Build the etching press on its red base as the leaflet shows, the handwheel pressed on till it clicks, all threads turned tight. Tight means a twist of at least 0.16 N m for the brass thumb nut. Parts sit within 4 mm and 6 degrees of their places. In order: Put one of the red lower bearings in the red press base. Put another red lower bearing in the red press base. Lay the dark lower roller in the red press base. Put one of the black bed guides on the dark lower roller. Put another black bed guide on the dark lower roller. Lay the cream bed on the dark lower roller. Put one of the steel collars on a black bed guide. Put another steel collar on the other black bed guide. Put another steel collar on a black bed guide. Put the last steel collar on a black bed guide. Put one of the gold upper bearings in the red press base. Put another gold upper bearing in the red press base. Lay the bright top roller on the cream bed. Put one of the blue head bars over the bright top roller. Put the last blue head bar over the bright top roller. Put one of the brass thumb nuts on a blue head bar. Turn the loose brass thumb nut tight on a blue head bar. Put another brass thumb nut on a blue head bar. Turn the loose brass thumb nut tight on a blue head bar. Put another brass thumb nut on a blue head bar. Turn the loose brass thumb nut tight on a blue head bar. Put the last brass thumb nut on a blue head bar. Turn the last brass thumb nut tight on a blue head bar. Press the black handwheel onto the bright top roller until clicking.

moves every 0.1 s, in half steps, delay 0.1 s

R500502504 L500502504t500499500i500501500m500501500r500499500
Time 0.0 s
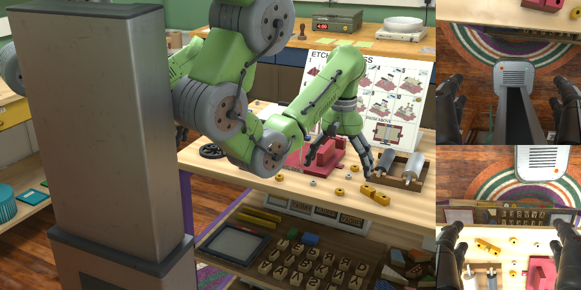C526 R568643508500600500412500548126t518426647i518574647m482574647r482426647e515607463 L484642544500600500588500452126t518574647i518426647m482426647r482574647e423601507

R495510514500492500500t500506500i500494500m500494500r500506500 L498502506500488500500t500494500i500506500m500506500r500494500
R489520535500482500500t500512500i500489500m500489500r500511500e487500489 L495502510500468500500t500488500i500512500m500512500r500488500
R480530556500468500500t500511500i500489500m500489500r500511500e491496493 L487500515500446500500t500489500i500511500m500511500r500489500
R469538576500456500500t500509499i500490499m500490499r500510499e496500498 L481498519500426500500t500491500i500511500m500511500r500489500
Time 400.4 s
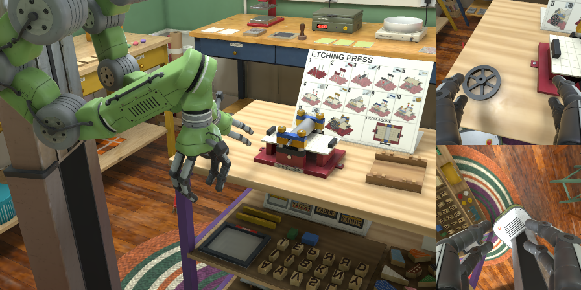C526 R485631466500600500419500441048t518468646i518532647m482532646r482468647e417596481 L500655586528567568593499463126t519573647i518428647m482427647r482573647e424604592

L462550579535484491500
L476552554524488496500
L492550527512494499500
L499534510
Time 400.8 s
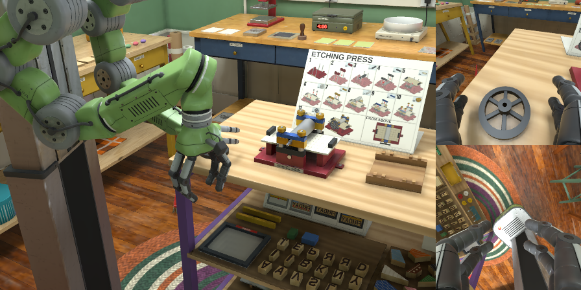C526 R485631466500600500419500441048t518468646i518532647m482532646r482468647e417596481 L490664605522542588597500476126t519573647i518428647m482427647r482573647e422607592

L502516506
hold
hold
hold
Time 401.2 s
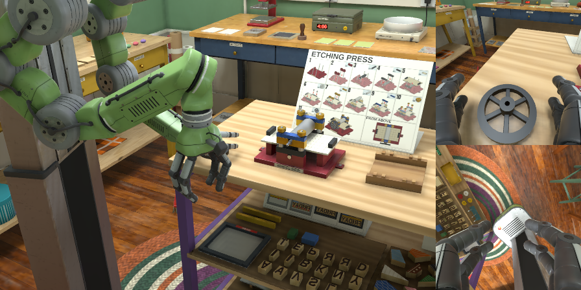C526 R485631466500600500419500441048t518468646i518532647m482532646r482468647e417596481 L490668606522540589597500476126t519573647i518428647m482427647r482573647e422609591

hold
hold
L502502504
hold
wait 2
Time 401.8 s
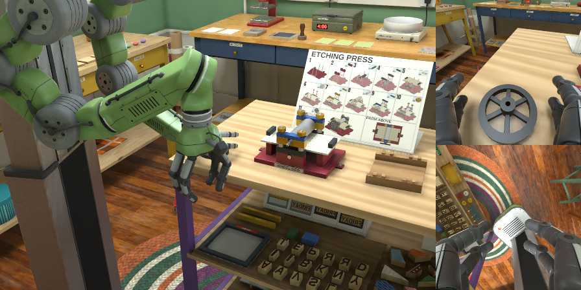C526 R485631466500600500419500441048t518468646i518532647m482532646r482468647e417596481 L489668606521541589597501476126t519573647i518428647m482427647r482573647e422608592

L504522504t500495500i500504500m500505500r500496500
L504538504500500498500t500490500i500510500m500510500r500490500
L502532504t500488500i500511500m500512500r500489500
L504518504t500491500i500511500m500511500r500489500
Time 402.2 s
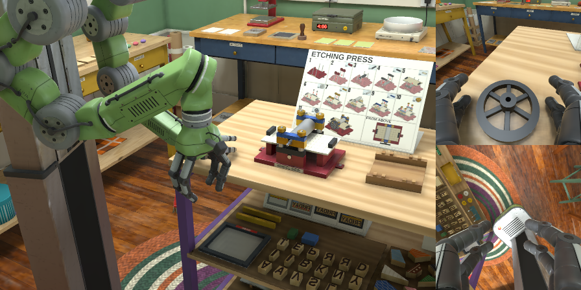C526 R485631466500600500419500441048t518468646i518532647m482532646r482468647e417596481 L489672607522540589597500476114t519565647i518435647m482435647r482565647e423610591

L504510504t500494500i500511500m500511500r500489500
Lt500496500i500511500m500511500r500489500
Lt500495500i500511500m500505500r500489500
Lt500493500i500511500m500499500r500502500
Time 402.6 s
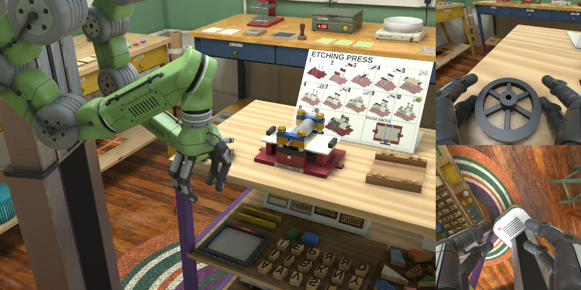C526 R485631466500600500419500441048t518468646i518532647m482532646r482468647e417596481 L489673607522540589597500476092t519556647i518448647m482444647r482556647e424610591

Lt500492500i500511500m500499500
Lt500492500i500504500
Lt500493500i500504500
Lt500494500
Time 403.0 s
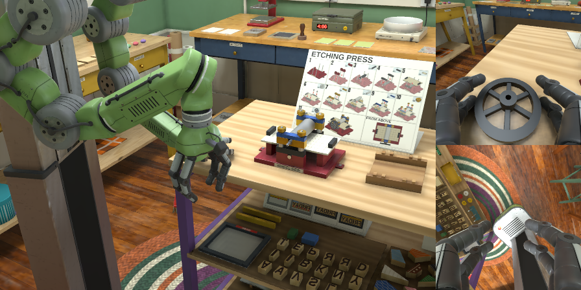C526 R485631466500600500419500441048t518468646i518532647m482532646r482468647e417596481 L489673607522541589597500476072t519546647i518459647m482443646r482558647e424610591

Lt500495500
Lt500500499m500501501
Lt500498500i500514498m500516501r500485501
Lt500485498i500533492m500537498r500464498
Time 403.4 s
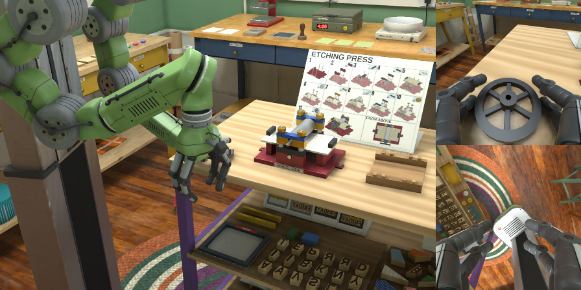C526 R485631466500600500419500441048t518468646i518532647m482532646r482468647e417596481 L489673607522541589597499476065t519542647i518461647m482443647r482557647e424610591

Lt500470493i500546481m500555489r500446490
Lt500471491i500538481m500559485r500442486
Lt500514502i500471507m500512500r500488500
Lt500524506i500460513m500518499r500481499
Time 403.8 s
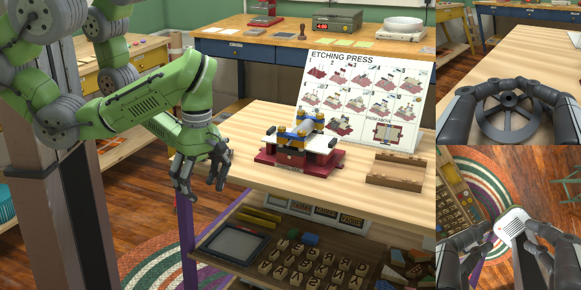C526 R485631466500600500419500441048t518468646i518532647m482532646r482468647e417596481 L489673607522541589597500476000t519515641i518503632m482447647r482554647e424610591

Li500462511m500521498r500478498
Lm500524498r500475498
Lm500528498r500472498
Lm500530498r500470498
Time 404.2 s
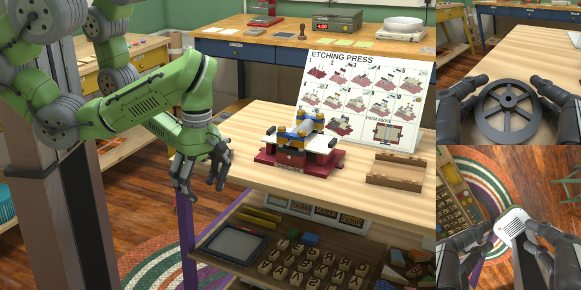C526 R485631466500600500419500441048t518468646i518532647m482532646r482468647e417596481 L489673607522541589597500476061t519539647i518462646m482445646r482554646e424610591

Lm500533497r500467497
Lm500536496r500464496
Lm500539496r500462495
Lm500541495r500459494
Lm500544494r500457493
Lm500546493r500454492
Lm500549491r500452491
Lm500551490r500450490
Lm500553490r500448490
Lr500447489
Lm500553489
hold
L502500502
L502488502498500502500
L504466500
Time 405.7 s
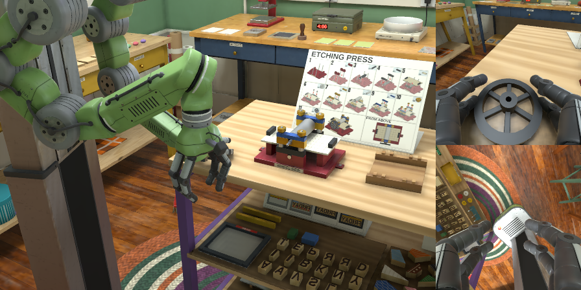C526 R485631466500600500419500441048t518468646i518532647m482532646r482468647e417596481 L489673606522541589597499476062t519539647i518461646m482447646r482554646e424610591

L511450489492500503500
L527450462476504506500
L542458437461508511500
L550468420451510516500
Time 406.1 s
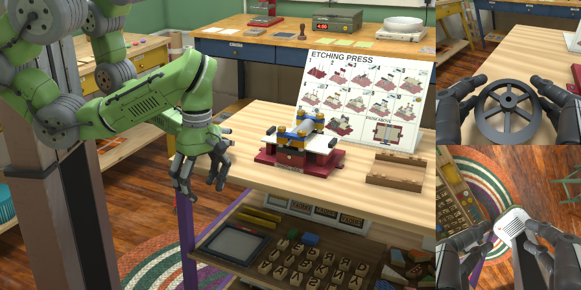C526 R485631466500600500419500441048t518468646i518532647m482532646r482468647e417596481 L491664602522549584597500475062t519539647i518461646m482447646r482554646e421607592

L556478414447510516500
L558482410445512518500
L558484410445512520500
L558484410445510520500
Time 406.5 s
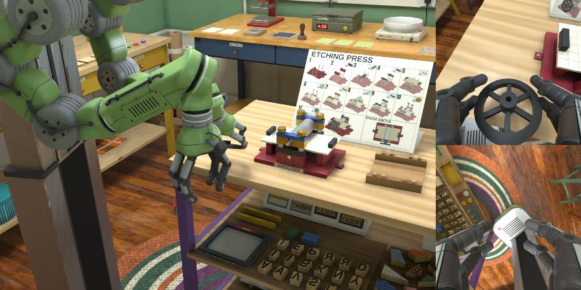C526 R485631466500600500419500441048t518468646i518532647m482532646r482468647e417596481 L502658582520579558594501467062t519539647i518461646m482447646r482554646e426605587

L558484414443510520500
L566480421442512524500
L578474438440512526500
L592468471440512528500
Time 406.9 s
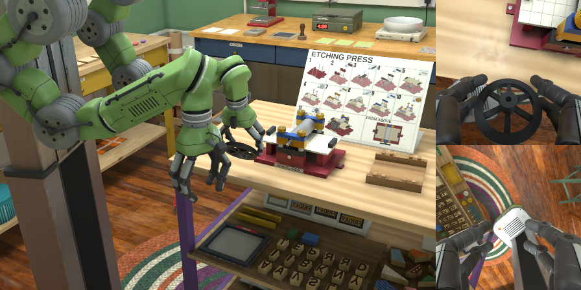C526 R485631466500600500419500441048t518468646i518532647m482532646r482468647e417596481 L513654562508598520591501459062t519539647i518461646m482447646r482554646e440605578

L600464503442512528500
L602460527448510526500
L591468537455508521500
L564490531469506514500
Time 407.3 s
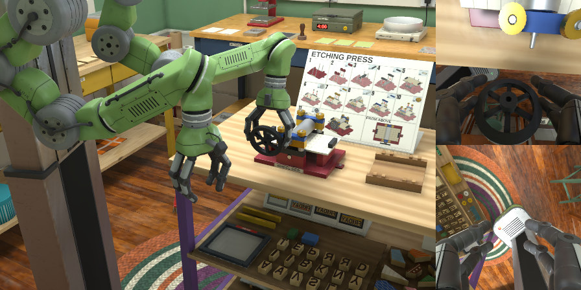C526 R485631466500600500419500441048t518468646i518532647m482532646r482468647e416596481 L533646559486597479587502450062t519539647i518461646m482447646r482554646e467598576

L538510521482504507500
L517512511
hold
hold
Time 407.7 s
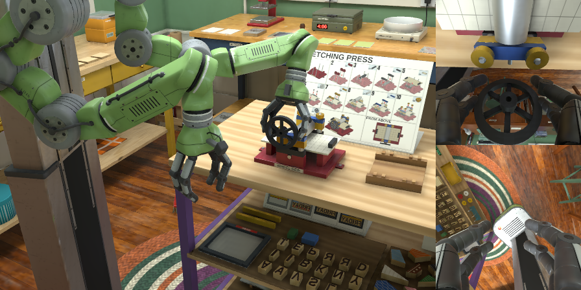C526 R485631467500600500419500441048t518468646i518532647m482532646r482468647e416596481 L542645563478591465585500447062t519539647i518461646m482447646r482554646e481593580

hold
hold
Lt500512500i500489500
Lt500515501i500484500
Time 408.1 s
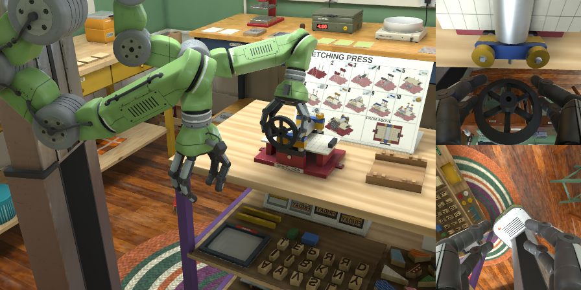C526 R485631466500600500419500441048t518468646i518532647m482532646r482468647e416596481 L541644563479591465585500447062t519539647i518461646m482447646r482554646e481594580

Lt500516500i500483499
Lt500519498i500480497
Lt500518497i500483497
Lt500515497i500486497
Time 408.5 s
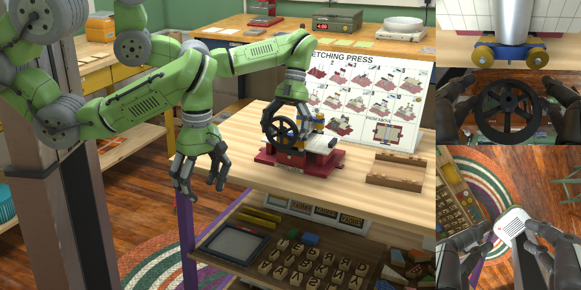C526 R485631466500600500419500441048t518468646i518532647m482532646r482468647e416596481 L542645563479591465585500447101t519559647i518442646m482447646r482554646e481594579

Lt500511497i500490498
Lt500510497i500492498
Lt500508498i500493499
Lt500507498i500494499
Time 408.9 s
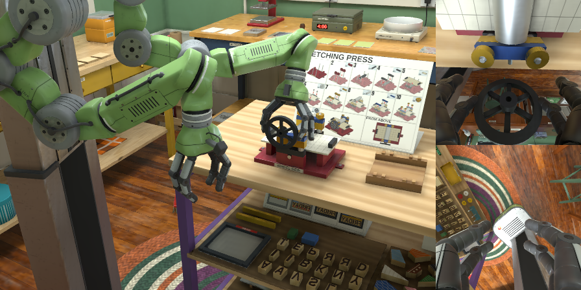C526 R485631466500600500419500441048t518468646i518532647m482532646r482468647e416596481 L542645563479591465585500447126t519577643i518426643m482447646r482554646e481594579

hold
hold
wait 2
L504506500
hold
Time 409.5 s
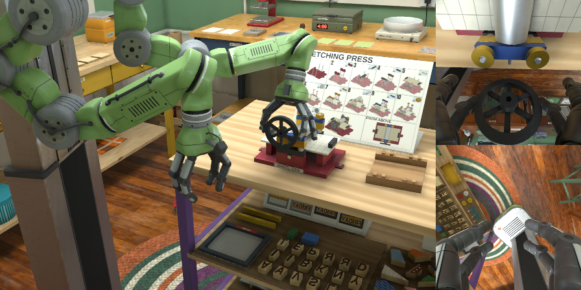C526 R485631466500600500419500441048t518468646i518532647m482532646r482468647e416596481 L542644563479591465585500447126t519584641i518420642m482447646r482554646e481594579

hold
hold
L506524504
L508544505498500502500
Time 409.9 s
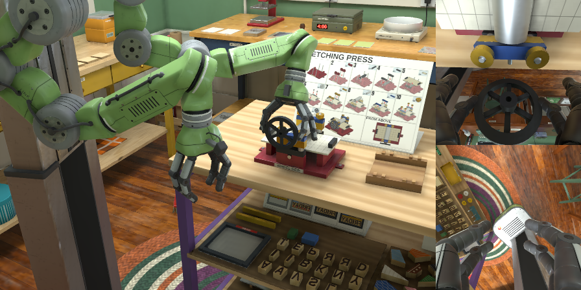C526 R485631466500600500419500441048t518468646i518532647m482532646r482468647e416596481 L542645563479591465585500447126t519584641i518420642m482447646r482554646e481594579

L509554507
L509556509
L511548513
L511534513
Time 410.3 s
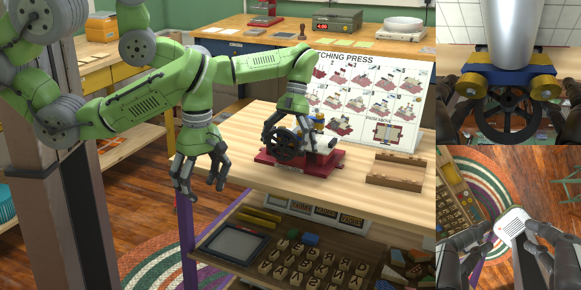C526 R485631466500600500419500441048t518468646i518532647m482532646r482468647e416596481 L543656564477591465585501447126t519584641i518420642m482447646r482554646e482598580

L509518509
hold
hold
hold
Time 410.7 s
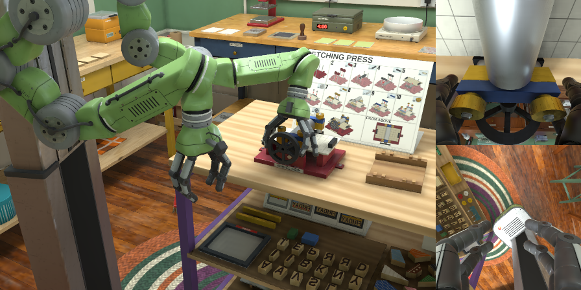C526 R485631466500600500419500441048t518468646i518532647m482532646r482468647e416596481 L544659565478591465585500447126t519584641i518420642m482447646r482554646e483599581

L504506504
L507506508
L509504509
L511504511
L509504511
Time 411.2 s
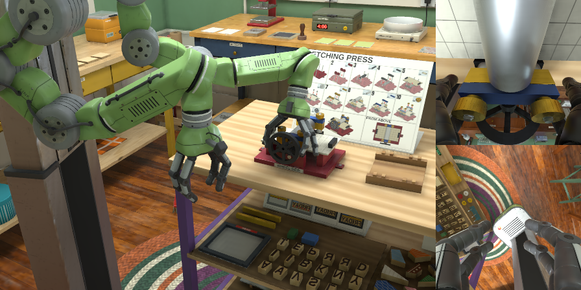C526 R485631466500600500419500441048t518468646i518532647m482532646r482468647e416596481 L544659566478591465585500447126t519584641i518420642m482447646r482554646e484599581

L509504511
L511504511
L511506511
L509506511
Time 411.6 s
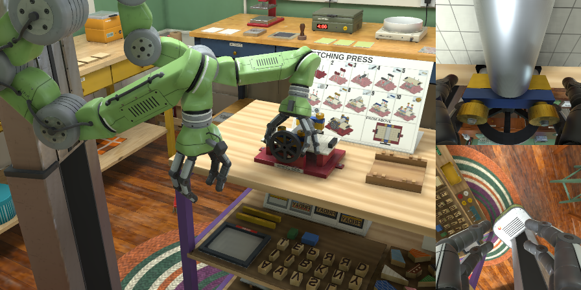C526 R485631466500600500419500441048t518468646i518532647m482532646r482468647e416596481 L545658569478591465585500447126t519584641i518420642m482447646r482554646e485598582

L509504511
L511504511
L511504511
L509504511
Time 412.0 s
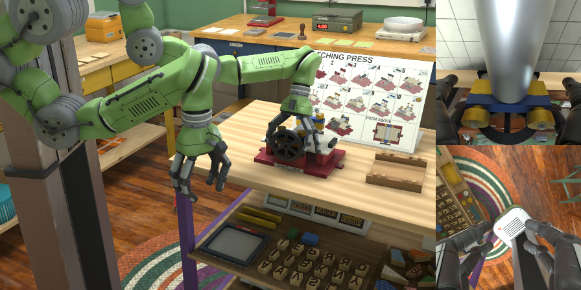C526 R485631466500600500419500441048t518468646i518532647m482532646r482468647e416596481 L546659570478591465585500447126t519584641i518420642m482447646r482554646e487598583

L511504513
L513506513
L511504513
L504504502
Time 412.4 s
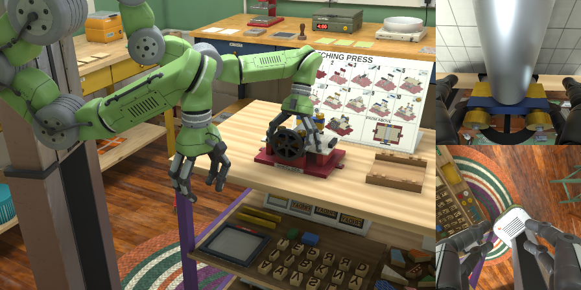C526 R485631466500600500419500441048t518468646i518532647m482532646r482468647e416596481 L547659572478591464585500447126t519584641i518420642m482446646r482553646e488597583

hold
hold
hold
L504504504
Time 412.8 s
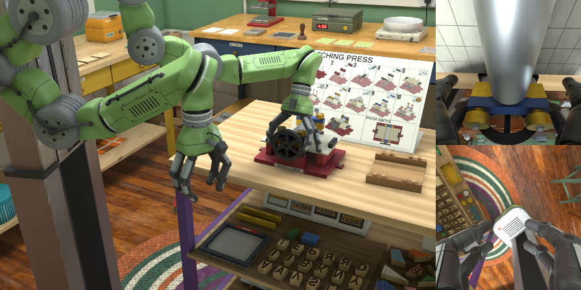C526 R485631466500600500419500441048t518468646i518532647m482532646r482468647e416596481 L547659572478591465585500447126t519584641i518420642m482447646r482554646e487597583

hold
L506504506
L507504508
L509504509
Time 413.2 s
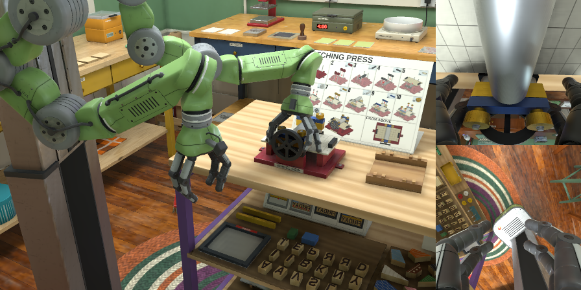C526 R485631466500600500419500441048t518468646i518532647m482532646r482468647e416596481 L547659572478591465585500447126t519584641i518420642m482447646r482554646e487597583

L511504511
L511504513
L511504515
L513504515
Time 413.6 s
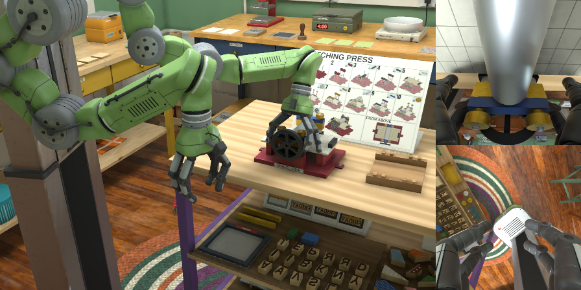C526 R485631466500600500419500441048t518468646i518532647m482532646r482468647e416596481 L547659572478591464585500447126t519584641i518420642m482447646r482554646e488597584

L513504515
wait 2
L513504517
L513504519
L515504519
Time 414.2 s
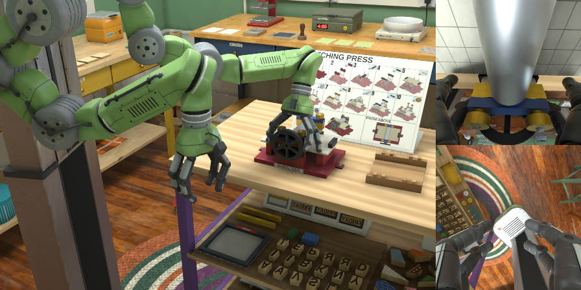C526 R485631466500600500419500441048t518468646i518532647m482532646r482468647e416596481 L547659572477591464585500447126t519584641i518420642m482447646r482554646e489597584

L516504521
hold
L516504521
hold
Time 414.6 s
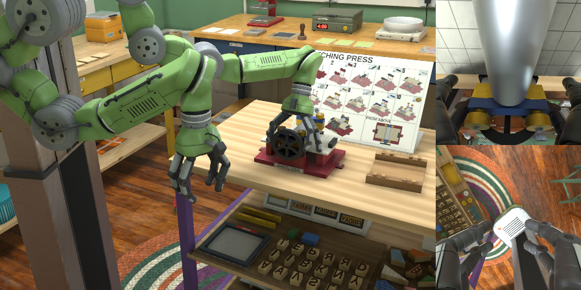C526 R484631466500600500419500441048t518468646i518532647m482532646r482468647e416596481 L548659572477591464585500447126t519584641i518420642m482447646r482554646e489597584

L516504521
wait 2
L511504515
L509504509
L504504504
L502504498
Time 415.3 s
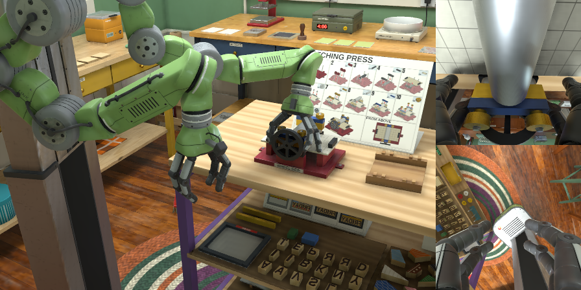C526 R485631466500600500419500441048t518468646i518532647m482532646r482468647e417596481 L547659572478591464585500447126t519584641i518420642m482447646r482554646e488597584

L500504494
L497504492
L497504492
L497504490
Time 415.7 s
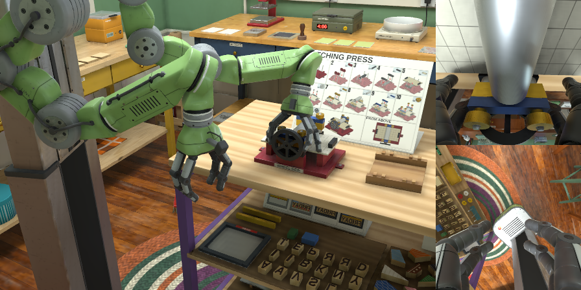C526 R485631467500600500419500441048t518468646i518532647m482532646r482468647e416596481 L547659572478591465585500447126t519584641i518420642m482447646r482554646e487598583

hold
hold
hold
L504504502
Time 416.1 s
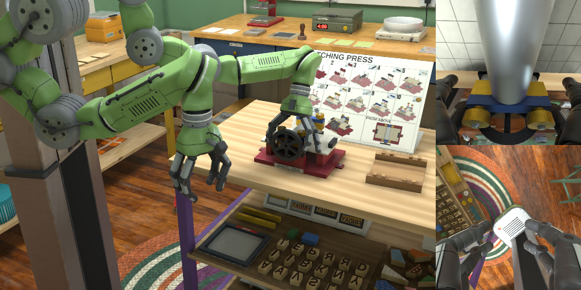C526 R485631467500600500419500441048t518468646i518532647m482532646r482468647e416596481 L547659571478591465585500447126t519584641i518420642m482447646r482554646e486598583

L506504506
L509504509
L511504511
hold
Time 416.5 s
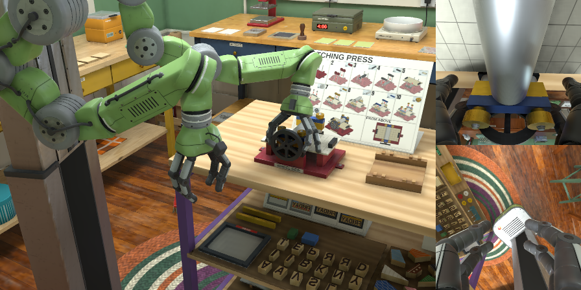C526 R485631466500600500419500441048t518468646i518532647m482532646r482468647e416596481 L547659571478591465585500447126t519584641i518420642m482447646r482554646e487598583

hold
hold
hold
L506504506
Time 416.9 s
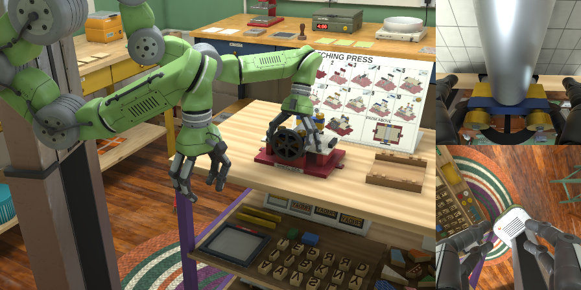C526 R485631466500600500419500441048t518468646i518532647m482532646r482468647e416596481 L547659572478591465585500447126t519584641i518420642m482447646r482554646e488597583

Lt500508495i500494498m500526500r500474500
Lm500493501r500507501
Li500494498m500493501
Lt500503498i500494498m500492500r500509500
Lt500502499i500494498m500491500r500509500
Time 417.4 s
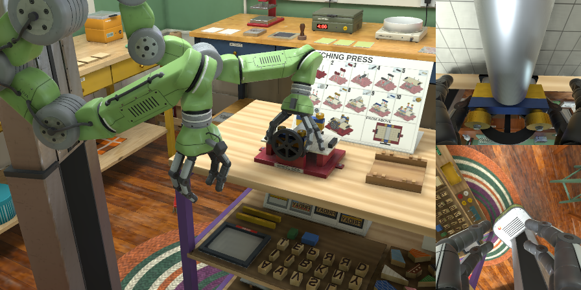C526 R485631466500600500419500441048t518468646i518532647m482532646r482468647e416596481 L548658572478591465585500447126t519592636i518414640m482441647r482559647e488597583

Li500494497m500493500r500507500
Li500496497m500493499r500506499
Lm500493499r500507499
Lm500493499
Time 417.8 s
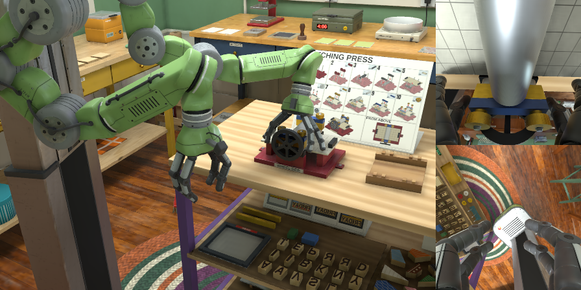C526 R485631466500600500419500441048t518468646i518532647m482532646r482468647e416596481 L548659572478591465585500447126t519594635i518407637m482433647r482567647e488597584

Lm500494499r500506499
Lm500494499r500506499
Lm500495499r500506499
hold
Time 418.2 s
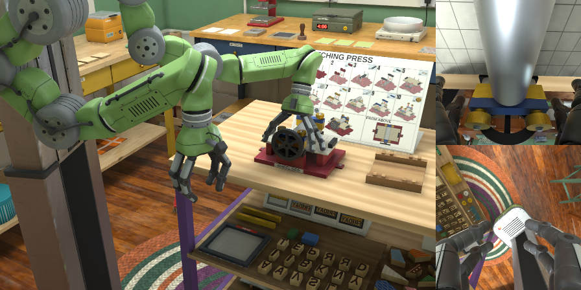C526 R485631466500600500419500441048t518468646i518532647m482532646r482468647e416596481 L548659572478591465585500447126t519594635i518406635m482422645r482578645e488597583

L504500502502498500500
L504480500508498495500
L502458500513500491500
L502438500521502488500
L502428496529500484500
